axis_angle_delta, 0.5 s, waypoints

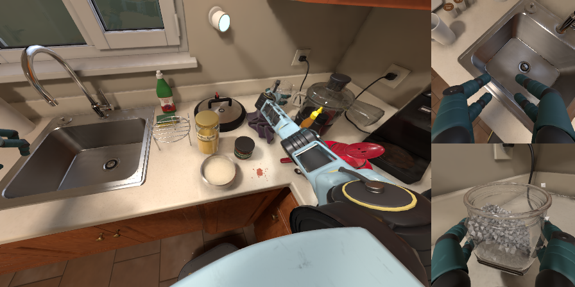R 653 -664 62, 45 -84 -30, -88 -47 0, 104, tips 18 -58 132, 19 62 131, -19 59 131, -19 -55 131. L 569 382 197, 45 23 -86, 47 -88 0, 38, tips 18 27 131, 19 -27 131, -19 -27 131, -19 27 131. Base. Head -25 49. Camera 126 -34 509, 59 -27 -76, -42 -91 0

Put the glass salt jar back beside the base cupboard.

right position: -0.1 0.1 0.1; rotation: 0.18 0.89 -0.43 0.1; gripper: 11.2; thumb: 0.0 -2.1 -0.9; index: 0.0 1.7 -0.7; middle: 0.0 1.7 -0.6; ring: 0.0 -2.3 -0.7
left position: 0.0 0.1 0.0; gripper: 3.9; thumb: 0.0 0.0 0.0; index: 0.0 0.0 0.0; middle: 0.0 0.0 0.0; ring: 0.0 0.0 0.0
base: 0.0 0.0 0.0
